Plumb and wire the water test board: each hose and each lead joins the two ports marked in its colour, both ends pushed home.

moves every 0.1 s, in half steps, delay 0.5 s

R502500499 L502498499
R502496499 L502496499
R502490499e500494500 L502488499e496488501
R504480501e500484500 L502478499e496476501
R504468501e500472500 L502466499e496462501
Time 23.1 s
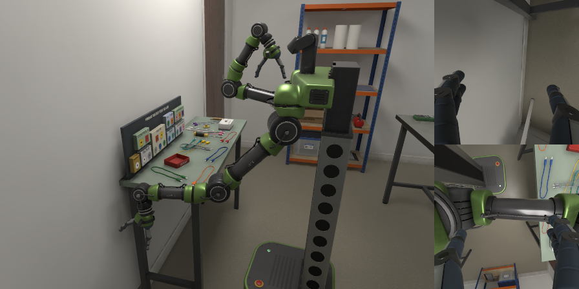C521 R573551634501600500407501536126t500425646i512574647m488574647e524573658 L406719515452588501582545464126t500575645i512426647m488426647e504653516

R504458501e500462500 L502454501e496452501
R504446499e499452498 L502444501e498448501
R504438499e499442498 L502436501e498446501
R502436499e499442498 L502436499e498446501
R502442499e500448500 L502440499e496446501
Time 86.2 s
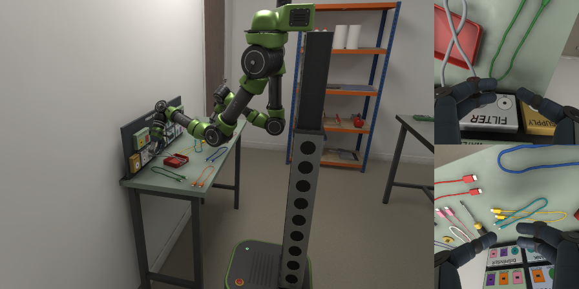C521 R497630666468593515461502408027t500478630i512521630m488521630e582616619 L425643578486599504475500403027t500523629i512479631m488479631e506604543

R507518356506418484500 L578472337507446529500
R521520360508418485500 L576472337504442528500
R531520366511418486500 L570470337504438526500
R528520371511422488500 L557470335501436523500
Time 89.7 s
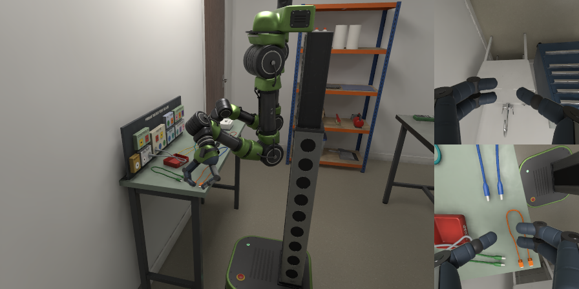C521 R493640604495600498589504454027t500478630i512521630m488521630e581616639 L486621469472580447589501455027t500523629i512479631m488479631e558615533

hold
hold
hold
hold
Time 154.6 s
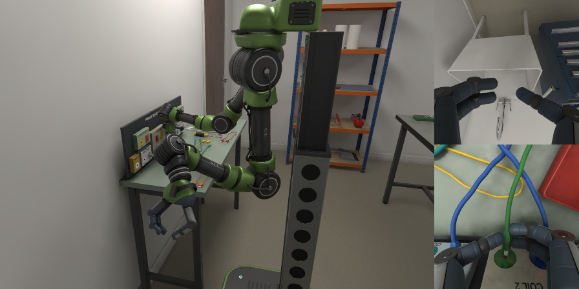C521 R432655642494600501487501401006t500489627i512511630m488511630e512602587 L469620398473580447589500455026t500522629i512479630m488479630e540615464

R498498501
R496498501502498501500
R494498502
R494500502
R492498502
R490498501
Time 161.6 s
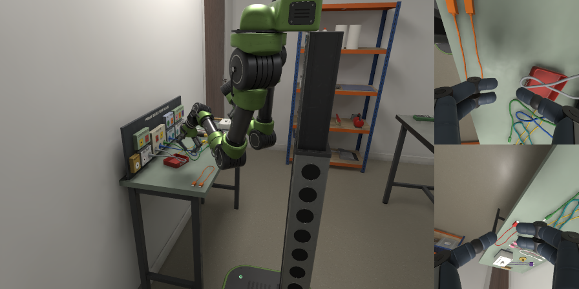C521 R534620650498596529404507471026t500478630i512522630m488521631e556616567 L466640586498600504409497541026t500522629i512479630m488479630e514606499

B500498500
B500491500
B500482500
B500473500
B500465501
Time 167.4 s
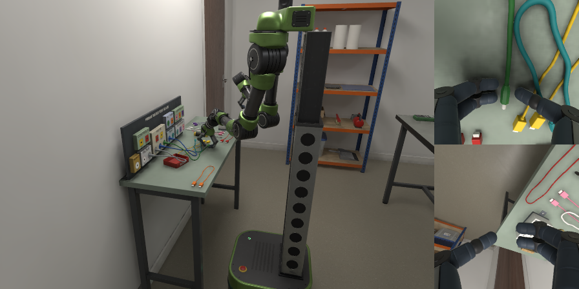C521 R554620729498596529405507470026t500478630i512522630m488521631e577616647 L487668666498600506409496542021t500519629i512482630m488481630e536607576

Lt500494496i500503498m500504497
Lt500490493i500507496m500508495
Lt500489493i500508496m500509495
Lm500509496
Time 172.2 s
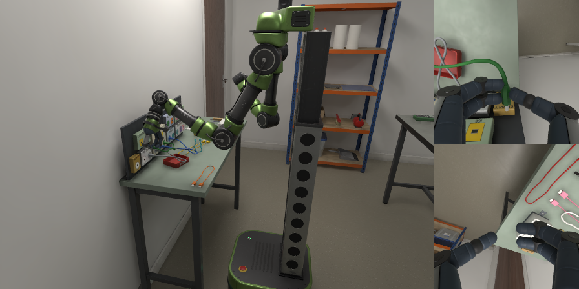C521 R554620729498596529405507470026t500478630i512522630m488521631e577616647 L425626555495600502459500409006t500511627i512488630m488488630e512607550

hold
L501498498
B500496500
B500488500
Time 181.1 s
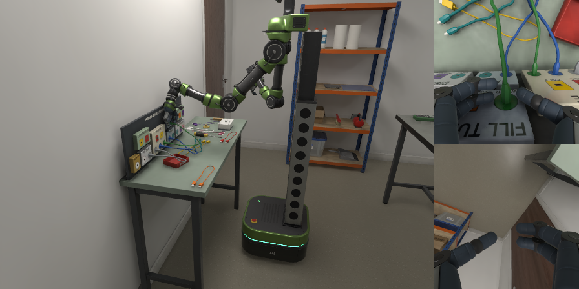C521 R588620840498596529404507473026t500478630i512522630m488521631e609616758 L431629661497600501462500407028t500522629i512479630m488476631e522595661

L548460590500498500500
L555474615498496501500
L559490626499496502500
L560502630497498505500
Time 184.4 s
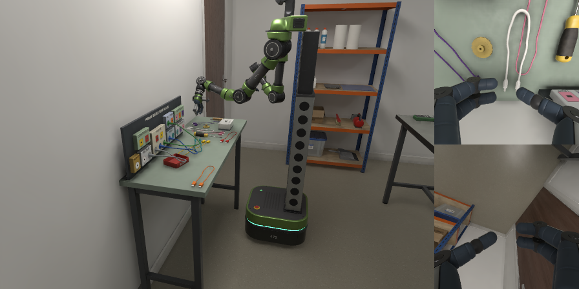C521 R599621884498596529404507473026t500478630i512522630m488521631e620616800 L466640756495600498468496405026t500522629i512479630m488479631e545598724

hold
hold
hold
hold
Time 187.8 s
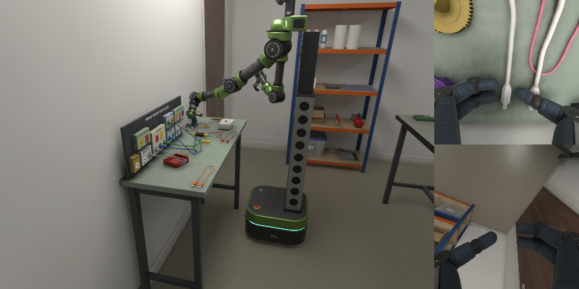C521 R599620883498596529404507473026t500478630i512522630m488521631e620616800 L454668758495600498468496405026t500522629i512479630m488479630e530582732

Lt500496501i500504501m500504500
Lt500499500i500500501m500501499
Lt500496497i500503498m500504497
Lt500491494i500506496m500508495
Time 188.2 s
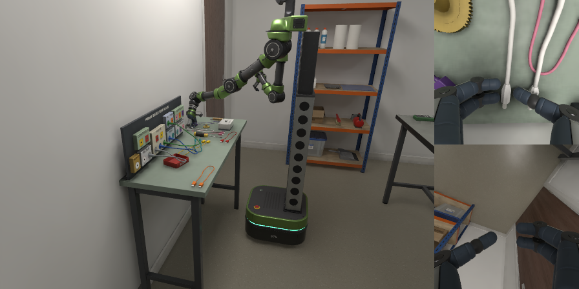C521 R599620883498596529404507473026t500478630i512522630m488521631e620616800 L454668758495600498468496405015t500517629i512485630m488485631e530582732

Lt500490493i500507496m500509495
Lt500490494i500507497m500509496
Lt500491495
hold
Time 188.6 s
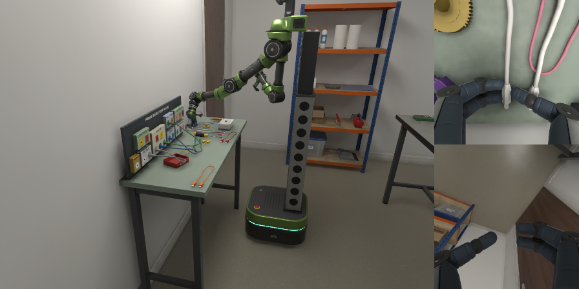C521 R599620883498596529404507473026t500478630i512522630m488521631e620616800 L454668758495600498468496405009t500514629i512488630m488488631e530582732

hold
L503504497
L503496497
L503480495
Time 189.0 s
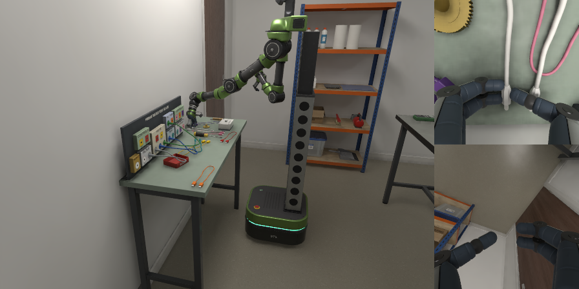C521 R599620883498596529404507473026t500478630i512522630m488521631e620616800 L454669758495600498468497405006t500512626i512489628m488489629e530582732

L503450495
L503412497
L505408496
L506438498
L503472497
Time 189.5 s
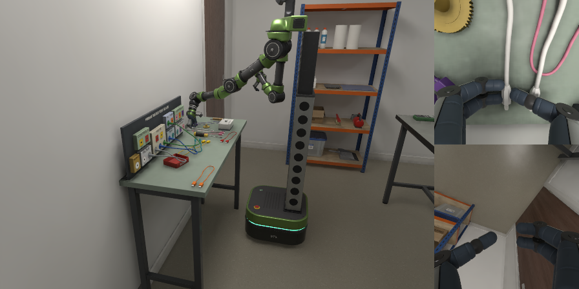C521 R599620883498596529404507473026t500478630i512522630m488521631e620616800 L454668758496600498468497405006t500512626i512489629m488489630e530583732

L501492498500500500500
hold
hold
hold
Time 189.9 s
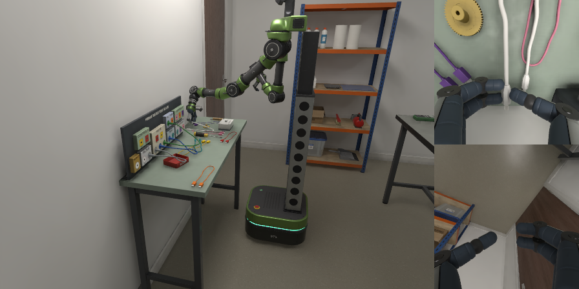C521 R599620883498596529404507473026t500478630i512522630m488521631e620616800 L454655758495600498468497405006t500512626i512488629m488489630e535588729

L503474497
L506446498
L510416497504502505500
L517398495505504511500
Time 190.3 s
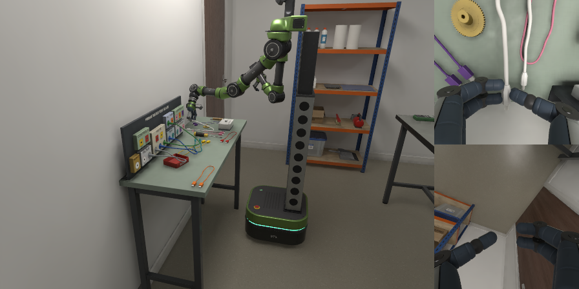C521 R599620883498596529404507473026t500478630i512522630m488521631e620616800 L454654758495600498468497405006t500512626i512488629m488489630e535588729

L526382490504508520500
L534368490502510527500
L542354487499512532500
L548346488495512533500
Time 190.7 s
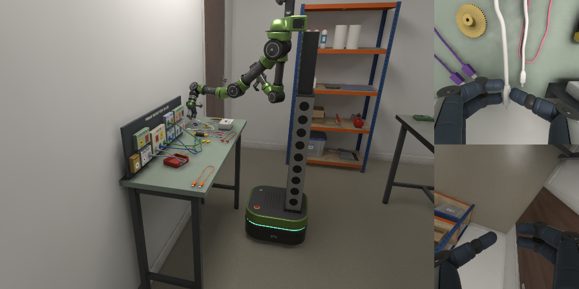C521 R599620883498596529404507473026t500478630i512522630m488521631e620616800 L454649758495600498468497405006t500512626i512488629m488489630e535589729

L550342487493510533500
L550342487495508533500
L552340484500506534500
L549340483506508534500
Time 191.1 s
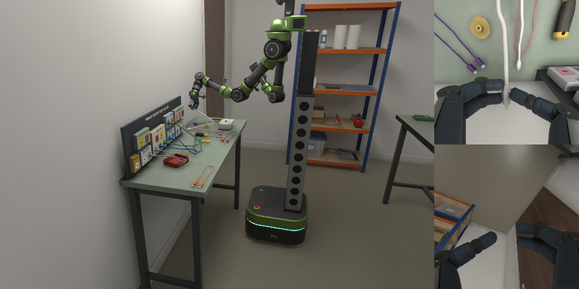C521 R599620883498596529404507473026t500478630i512522630m488521631e620616800 L458628757483598501464495407006t500512626i512488629m488489630e542596726

L549340483515510535500
L549342481521512535500
L548342477525512536500
L544346466525512534500
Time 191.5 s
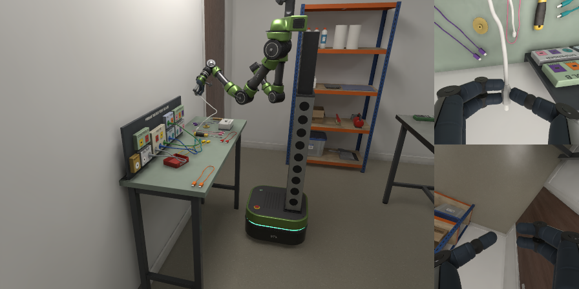C521 R599620883498596529404507473026t500478630i512522630m488521631e620616800 L466601755463593500460485410006t500512626i512488629m488489630e549600726

L529362437522506533500
L512382407519500528500
L482412378510492518500
L461438361501486510500
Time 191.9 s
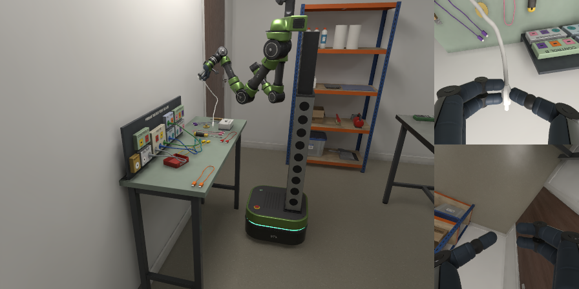C521 R599620883498596529404507473026t500478630i512522630m488521631e620616800 L475570752443581513458485411006t500512626i512488629m488489630e550599729

L451462350495482504500
L455474342494480502500
L464482338496480499500
L472486337495482497500
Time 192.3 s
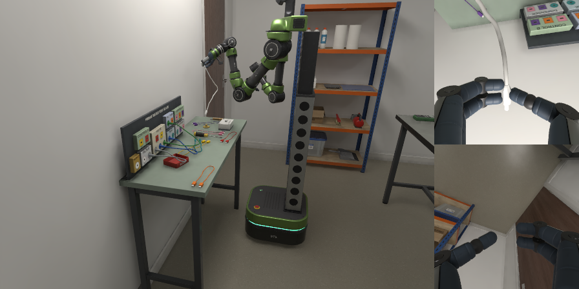C521 R599620883498596529404507473026t500478630i512522630m488521631e620616800 L477548739430568523459488410006t500512626i512488629m488489630e543595728

L480492335495484497500
L488494334495486497500
L500496333495490497500
L507496335497494497500
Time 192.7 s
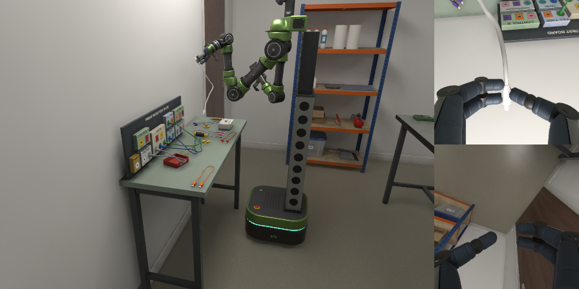C521 R599620883498596529404507473026t500478630i512522630m488521631e620616800 L469543713428568514469485406006t500512626i512488629m488489630e532592715

L498498342498498494500
L484498355501500489500
L475498380504502486500
L475496409505502488500
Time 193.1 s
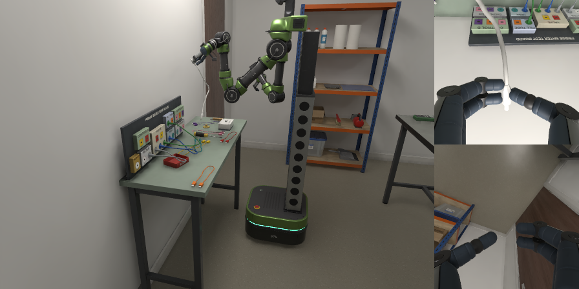C521 R599620883498596529404507473026t500478630i512522630m488521631e620616800 L466542688428569507475484404006t500512626i512488629m488489630e527591702

L484498448504502493500
L493498477
hold
hold
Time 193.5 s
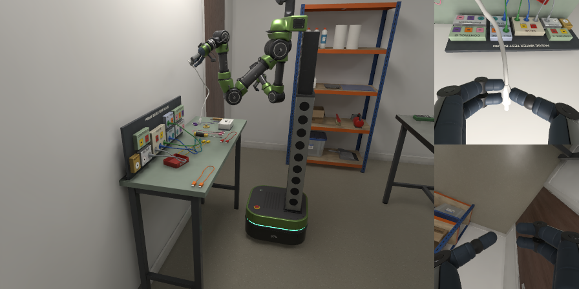C521 R599620883498596529404507473026t500478630i512522630m488521631e620616800 L464542661431573506476484404006t500512626i512488629m488489630e526589681

hold
hold
hold
hold
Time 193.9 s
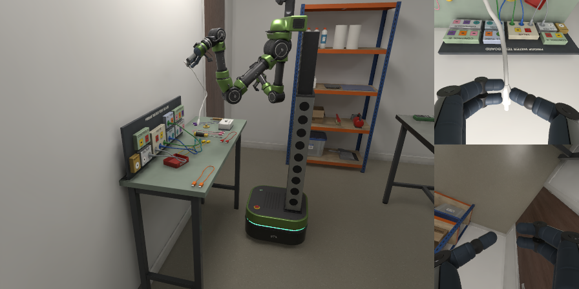C521 R599620883498596530404507473026t500478630i512522630m488521631e620616800 L461542652435576508474488404006t500512626i512488629m488489630e524585671

L503498503
L504496505
hold
hold
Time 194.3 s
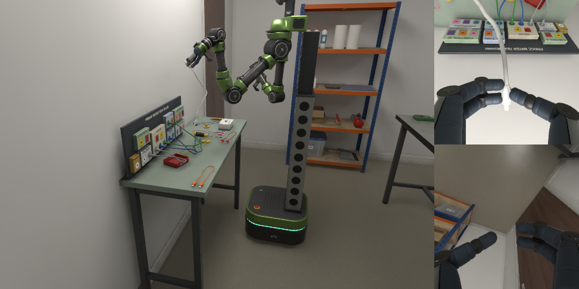C521 R599620883498596530404507473026t500478630i512522630m488521631e620616800 L461542652435575508474488404006t500512626i512488629m488489630e524585671

hold
hold
hold
hold
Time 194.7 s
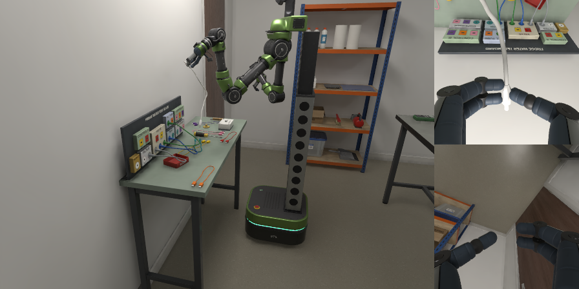C521 R599620883498596530404507473026t500478630i512522630m488521631e620616800 L461542652435575508474488404006t500512626i512488629m488489630e524585671

hold
hold
B500503500
B500510500
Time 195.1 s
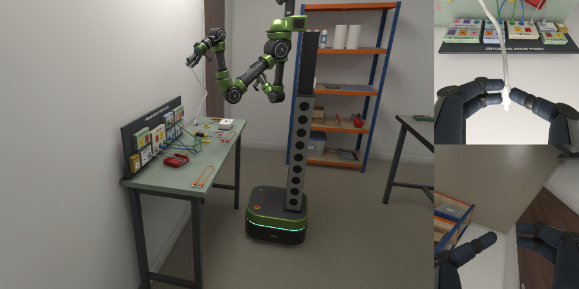C521 R599620883498596530404507473026t500478630i512522630m488521631e620616800 L461542652435575508474488404006t500512626i512488629m488489630e524585672

L503500497 B500520500
B500531500
B500540500
B499548501
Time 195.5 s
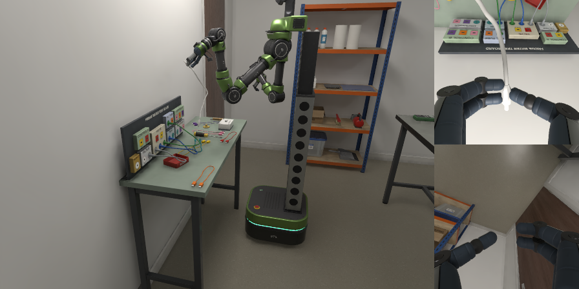C521 R599620883498596529404507473026t500478630i512522630m488521631e620616800 L461542652435575508474488404006t500512626i512488629m488489630e524585671

B499554501
B500558500
B500560500
B499562501
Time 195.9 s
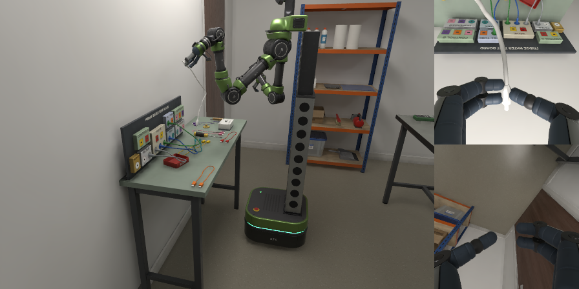C521 R596621874498596529404507473026t500478630i512522630m488521631e618616793 L459541644435575508474487404006t500512626i512488629m488489630e522585664

B499561501
B500559500
B500555500
B500549501
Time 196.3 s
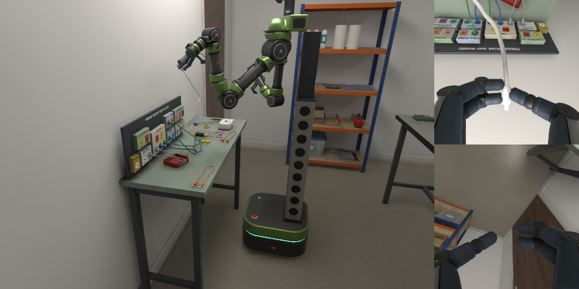C521 R589620846498596530404507472026t500478630i512522630m488521631e610616764 L452542615435575508474488404006t500512626i512488629m488489630e514585635

B499542501
B500534500
B500524500
B500514500
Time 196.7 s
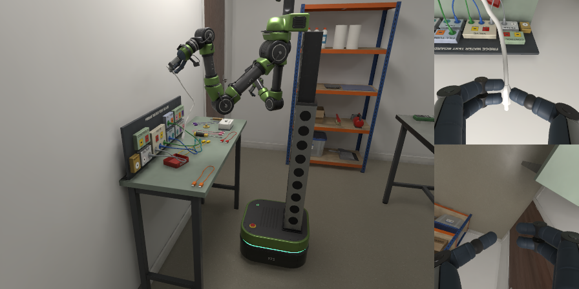C521 R582620820498595530404507472026t500478630i512522630m488521631e603616738 L445542589435575508474488404006t500512626i512488629m488489630e508585609

hold
hold
hold
hold
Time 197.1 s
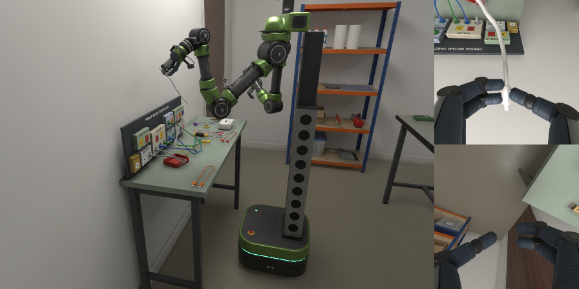C521 R577620805498595530404507472026t500478630i512522630m488521631e599616723 L441542574435575508474488404006t500512626i512488629m488489630e504585594

hold
hold
hold
hold
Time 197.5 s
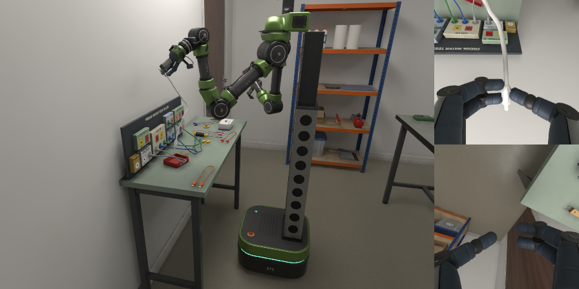C521 R577621805498596529404507472026t500478630i512522630m488521631e599616722 L441541574435575508474487404006t500512626i512488629m488489630e504585593

hold
hold
hold
hold
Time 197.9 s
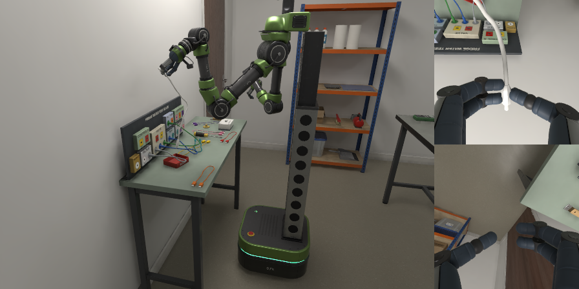C521 R577620804498595530404507472026t500478630i512522630m488521631e599616722 L441542573435575508474488404006t500512626i512488629m488489630e504585593

hold
L489516503502500491500
L473538508503498482500
L452566514502498470500
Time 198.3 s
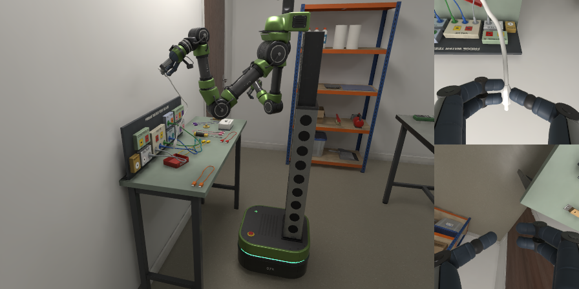C521 R577620805498596530404507472026t500478630i512522630m488521631e599616722 L441542574435575508474488404006t500512626i512488629m488489630e504585593

L438590516501498460500
L434612518501498454500
L442626515500498452500
L469638509498498457500
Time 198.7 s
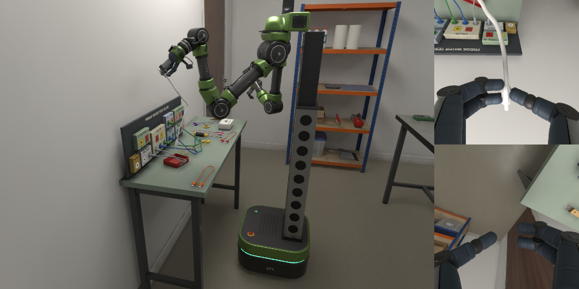C521 R577620804498596530404507472026t500478630i512522630m488521631e599616722 L440543574437577508474489404006t500512626i512488629m488489630e504585593

L498642501495498464500
L518646499496500472500
L527646498497502476500
L529646500494506481500
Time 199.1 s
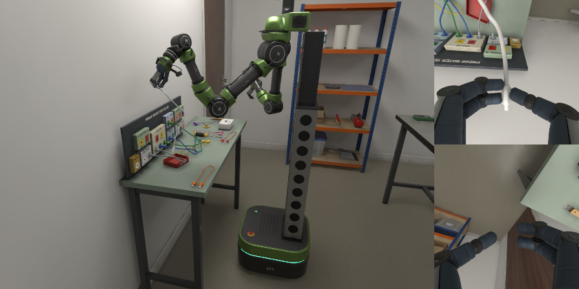C521 R577620805498596530404507472026t500478630i512522630m488521631e599616722 L429560576456590508474496404006t500512626i512488629m488489630e502584598

L529646500493508483500
L527648500492510486500
L521648502492512488500
L506646505494512487500
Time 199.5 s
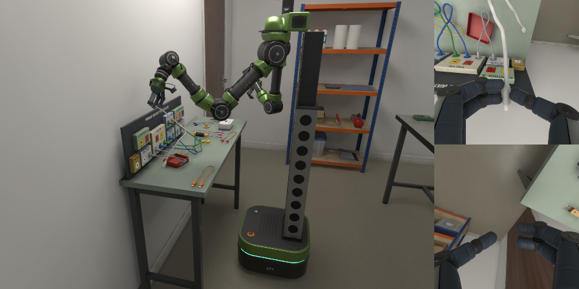C521 R577620805498596530404507472026t500478630i512522630m488521631e599616722 L428585577477597507474500404006t500512626i512488629m488489630e506589602

L486644508496512487500
L464640513
L446634516498502499500
L435620520
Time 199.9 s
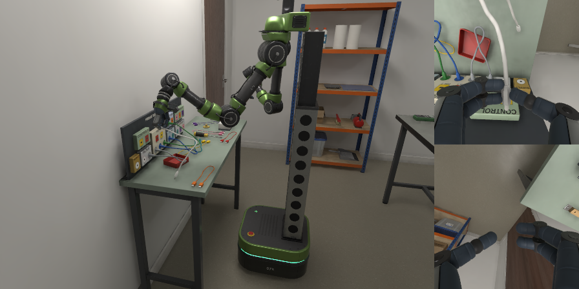C521 R577620805498596530404507472026t500478630i512522630m488521631e599616722 L433611577487599504469499405006t500512626i512488629m488489630e517599604

L431602521501498504500
L439572518501498504500
L452544514
L471520509
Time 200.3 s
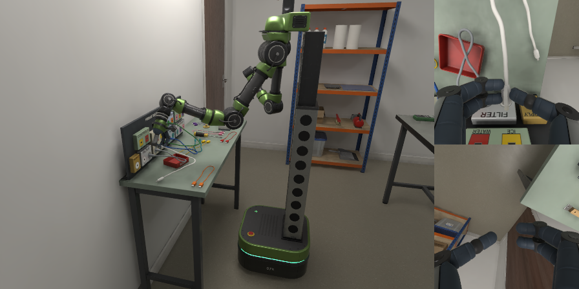C521 R577620805498596530404507472026t500478630i512522630m488521631e599616722 L430636578495600502463500407006t500512626i512488629m488489630e522602607

hold
hold
hold
hold
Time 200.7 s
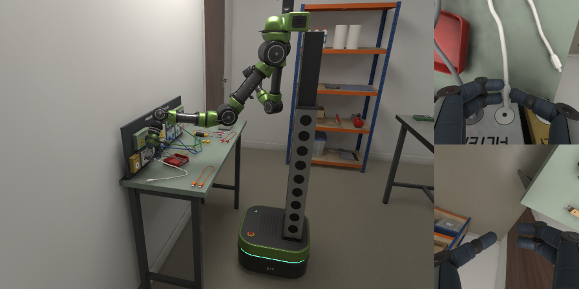C521 R577620805498596530404507472026t500478630i512522630m488521631e599616722 L418654582494600502464500407006t500512626i512488629m488489630e514597607

hold
L499496502
L497496503
L495494506
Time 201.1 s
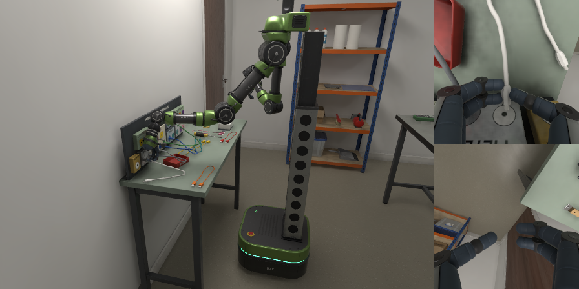C521 R577620805498596530404507472026t500478630i512522630m488521631e599616722 L416655582493600502464499407006t500512626i512488629m488489630e512595608

L495496506500502500500
L495496506
L495496504
L492496502
L490496503
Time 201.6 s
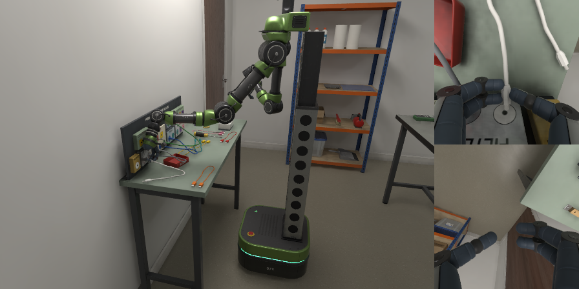C521 R577620805498596530404507472026t500478630i512522630m488521631e599616722 L415655582493600502464499407006t500512626i512488629m488489630e512595608

L489498503
L487498504
L489496503
L490496503501500502500
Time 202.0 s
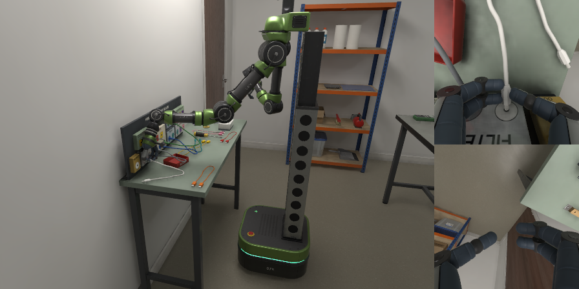C521 R577620805498596530404507472026t500478630i512522630m488521631e599616722 L414654583493600502464499407006t500512626i512488629m488489630e510594608

hold
hold
hold
hold
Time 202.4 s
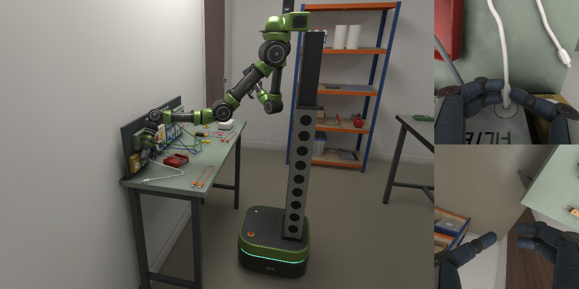C521 R578620805498596530404507472026t500478630i512522630m488521631e599616722 L413655584493600502464499407006t500512626i512488629m488488630e509593608

L487492504502500506500t500486491i500512493m500514492
L477488507503500511500t500482487i500516491m500517490
L469488509504500513500m500518489
L467486510
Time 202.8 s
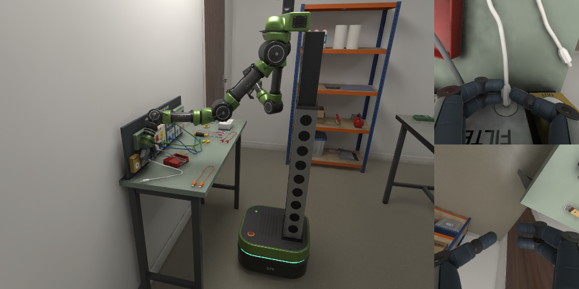C521 R577620805498596530404507472026t500478630i512522630m488521631e599616722 L412655584493600502464499407006t500512626i512488629m488488630e508592608

L469486509500500508500i500517490
Lm500519488
L489492503
L501494502
